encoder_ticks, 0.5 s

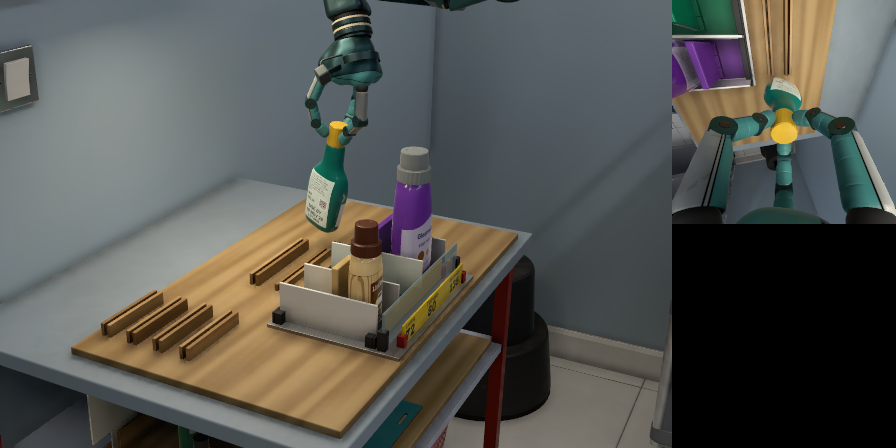R joints 27 65 27 21 -112 39, 611 -241 1086, 16 -15 -97, 43 -88 21, 25, tips 0 -20 152, 17 10 151, -20 11 152. Torso joints 827. Base. Camera 734 1192 1519, -8 -92 -38, -100 8 0
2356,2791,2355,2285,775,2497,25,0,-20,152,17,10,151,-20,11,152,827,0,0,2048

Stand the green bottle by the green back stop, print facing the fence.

2332,2695,2646,2510,768,3066,10,0,9,135,-16,-9,127,13,-8,128,827,0,0,2048
